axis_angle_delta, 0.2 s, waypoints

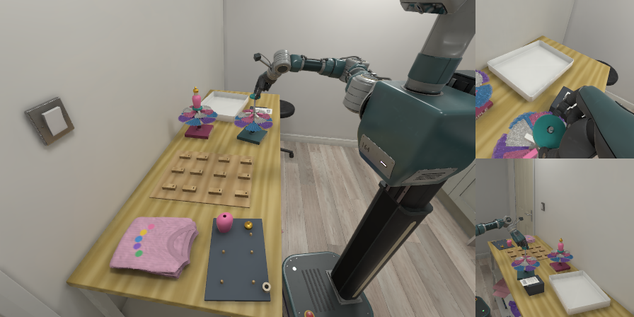R 311 -606 246, 38 0 -92, -9 -100 -3, 32, tips 14 14 124, 15 78 125, 6 45 63, -10 43 56, -22 41 51. Base. Camera 526 435 634, -10 -79 -60, -99 11 2

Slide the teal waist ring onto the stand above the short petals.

position: 0.0 0.0 -3.3; gripper: 1.8; thumb: 0.1 1.9 -0.3; index: 0.1 -1.7 -0.3; middle: 0.0 0.0 0.1; ring: 0.0 0.0 0.0; little: 0.1 -0.1 0.2
base: 0.0 0.0 0.0
